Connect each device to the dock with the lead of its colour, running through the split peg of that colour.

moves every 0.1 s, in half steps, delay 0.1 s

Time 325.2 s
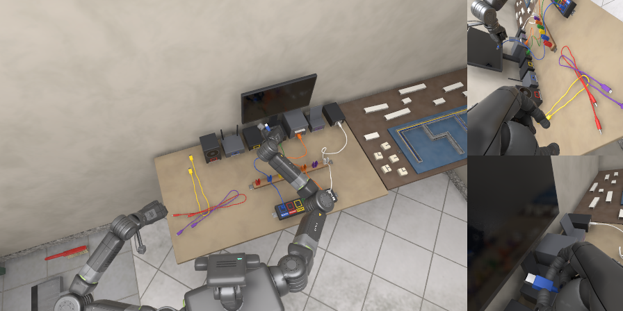C561 R530808453464567564588502547002t518536606i518562607m506545562r490543556l478541551e578803357 L410806350481591538411500455012t515472624i515434626m506457574r490460566l478461560e356781262

R565496498500504500500e542490478 B503518512
R565496496500506500500t500511494e540488479 B503517511
R561496497e536490480 B503516511
R565498498500504500500e536492480 B503517511
R563498498500504500500e535492480 B503517511
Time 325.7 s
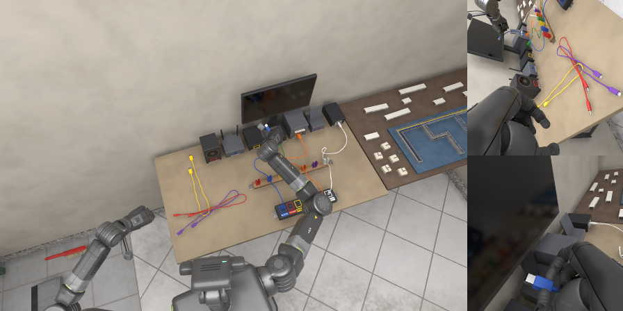C561 R530808453463567564588502548002t518536606i518563607m506545562r490543556l478541551e575801354 L397806345479591537413500451012t515472624i515434626m506457574r490460566l478461560e347781254

R561498497500504500500e532492479 B503517511
R559496497500506500500e530490479 B503516510
R557496498 B502515510
R557500498500504500500 B502515510
R556498496502504500500 B502515510
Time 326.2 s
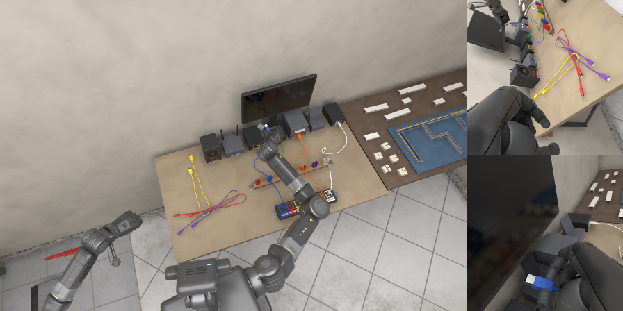C561 R530808453463567564588502548002t518537606i518563607m506545562r490543556l478541551e572799350 L385807339478591536415500448012t515472624i515434626m506457574r490460566l478461560e339781247

R553496497502504500500 B503514509
R547496498500504500500 B503513509
R547496498 B502513508
R547498498500504500500 B502512508
R542496497 B502511507
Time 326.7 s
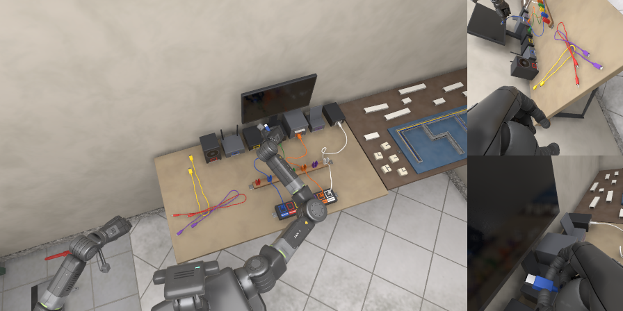C561 R530808453463567564588502548002t518537606i518563607m506545562r490543556l478541551e568796346 L375807334477591535417500445012t515472624i515434626m506457574r490460566l478461560e332781240

R540496497500502500500 B502511508
R538498498500502498500 B502510507
R534498497500504500500 B502509506
R533496499 B502509505
R528496498500502500500 B501508505
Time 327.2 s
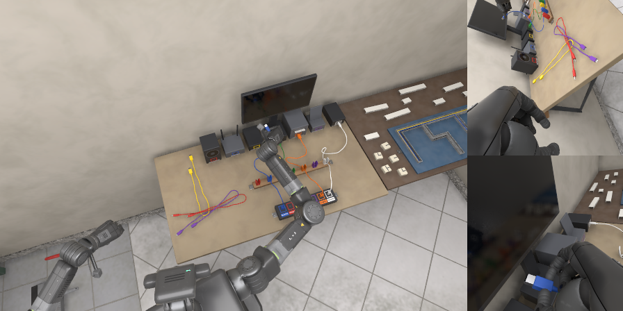C561 R530808453464567565588502547002t518537606i518563607m506545562r490543556l478541551e565794344 L368806330476591535418500443012t515472624i515434626m506457574r490460566l478461560e327781235

R524496497 B501507505
R522498497500502500500 B501506504
R520498498 B501505503
R514498499 B501504503
R512496497 B501504502
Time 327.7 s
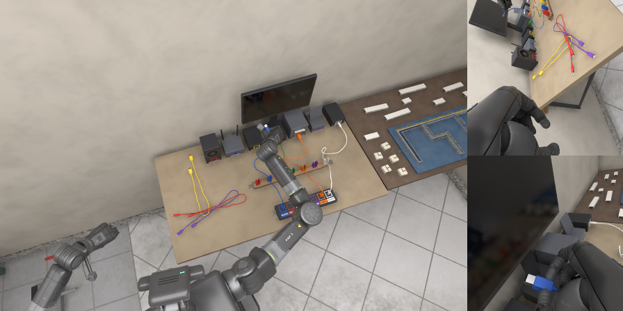C561 R530808453464567564588502548002t518537606i518563607m506545562r490543556l478541551e562792342 L364806328475591534419500441012t515472624i515434626m506457574r490460566l478461560e324781232

R508496498 B500503502
R505496497
hold
R502498498
hold
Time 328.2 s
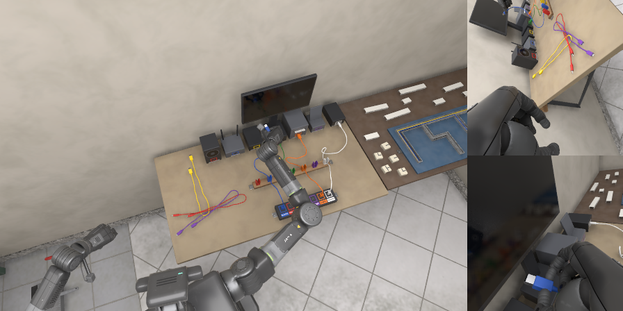C561 R530808453463567564588502548002t518537606i518563607m506545562r490543556l478541551e562791341 L363806327475591534419500441012t515472624i515434626m506457574r490460566l478461560e323781230

hold
hold
hold
R478514484498504498500
R457534471493506497500
R433552457491510496500t502511493
